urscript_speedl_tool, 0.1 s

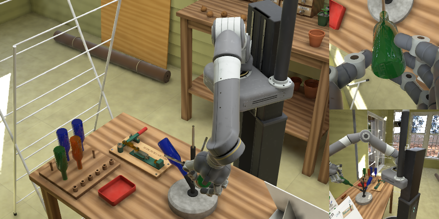R 92 1061 1102, -18 88 44, 89 34 -30, 40, tips 0 -28 175, 30 22 176, 0 36 179, -30 17 175. Base. Camera 1388, -2 58 82, 100 3 0

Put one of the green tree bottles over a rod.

speedl(in_tool([0.007, -0.005, 0.021, -0.05, 0.04, -0.03]), a=5)
rq_move(213)
set_thumb([0.000, 0.000, 0.000])
set_index([0.000, 0.000, 0.000])
set_middle([0.000, 0.000, 0.000])
set_ring([0.000, 0.000, 0.000])
set_base([0.000, 0.000, 0.00])
